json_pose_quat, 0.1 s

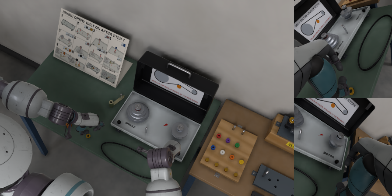R 479 -367 961, -8 -8 -99, 99 -15 -7, 32, tips 23 20 141, 24 91 137, 9 54 93. L 443 36 898, -2 0 -100, -79 62 2, 7, tips 24 -39 133, 26 -78 135, 9 -54 93. Base. Camera -102 -486 2537, 45 20 -87, 48 -88 5
{"right": {"position": [0.479, -0.367, 0.961], "rotation": [0.003, 0.756, 0.651, -0.058], "gripper": 0.032, "thumb": [0.023, 0.020, 0.141], "index": [0.024, 0.091, 0.137], "middle": [0.009, 0.054, 0.093]}, "left": {"position": [0.443, 0.036, 0.898], "rotation": [0.010, 0.437, -0.899, -0.007], "gripper": 0.007, "thumb": [0.024, -0.039, 0.133], "index": [0.026, -0.078, 0.135], "middle": [0.009, -0.054, 0.093]}, "base": [0.000, 0.000, 0.000]}

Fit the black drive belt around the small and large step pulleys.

{"right": {"position": [0.461, -0.356, 0.915], "rotation": [0.002, 0.810, 0.585, -0.038], "gripper": 0.022, "thumb": [0.024, 0.027, 0.133], "index": [0.025, 0.082, 0.136]}, "left": {"position": [0.426, -0.003, 0.873], "rotation": [0.004, 0.477, -0.879, -0.004], "thumb": [0.024, -0.038, 0.133], "index": [0.027, -0.078, 0.135], "middle": [0.009, -0.055, 0.093]}}
